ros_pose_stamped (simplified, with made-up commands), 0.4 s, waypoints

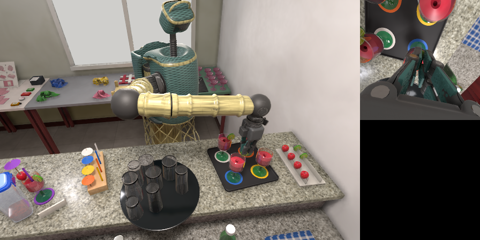R 737 -79 1297, -1 -1 -100, 93 -36 0, 6. Base. Camera 1095 -667 1954, -66 44 -61, 57 82 -2
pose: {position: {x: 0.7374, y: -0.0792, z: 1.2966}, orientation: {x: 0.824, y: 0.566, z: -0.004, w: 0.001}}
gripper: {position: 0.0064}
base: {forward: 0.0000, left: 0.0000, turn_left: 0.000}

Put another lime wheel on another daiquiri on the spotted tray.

pose: {position: {x: 0.7373, y: -0.0765, z: 1.2687}, orientation: {x: 0.825, y: 0.566, z: -0.004, w: 0.001}}
gripper: {position: 0.0000}
base: {forward: -0.0002, left: 0.0000, turn_left: -0.001}
